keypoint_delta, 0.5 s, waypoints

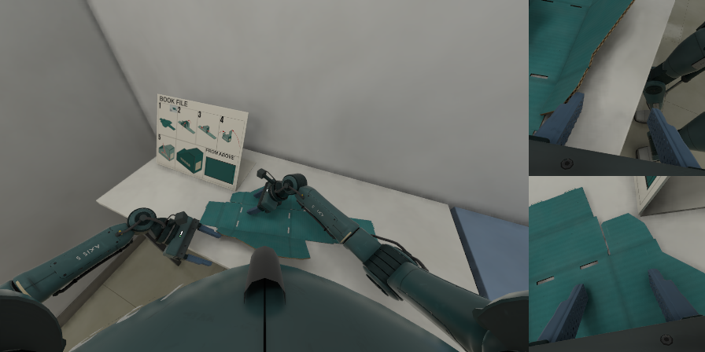R -41 559 401, -64 75 19, 28 0 96, 70. L -161 544 221, 78 61 -9, -16 6 -98, 73. Base. Head 0 46. Camera 577, 0 71 70, 100 0 0

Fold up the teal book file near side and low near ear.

R499523496509507498509507498 L516497528505514524505478528 B500500500
